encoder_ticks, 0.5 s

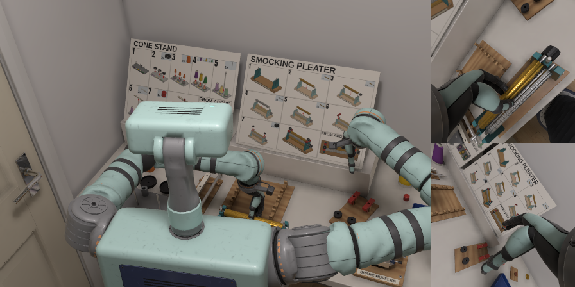R joints 54 87 -34 117 99 -81 60, 491 -311 1066, 0 0 -100, 98 18 0, 81, tips 13 -10 103, 20 89 104, 5 90 105. L joints 85 21 -80 91 102 -98 104, 404 -56 882, -48 13 -87, -85 19 50, 15, tips 14 -27 104, 20 -55 105, 6 -54 106. Torso joints 256. Base. Camera -598 -271 1998, 75 23 -63, 22 -97 -9
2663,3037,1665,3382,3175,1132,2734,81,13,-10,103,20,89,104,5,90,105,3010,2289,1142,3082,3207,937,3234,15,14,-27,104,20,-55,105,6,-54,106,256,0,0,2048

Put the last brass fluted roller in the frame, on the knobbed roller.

2611,2989,1674,3308,3175,1205,2530,60,13,4,104,20,72,106,5,75,105,3011,2288,1143,3080,3209,937,3232,17,14,-25,104,20,-56,105,6,-56,106,256,0,0,2048
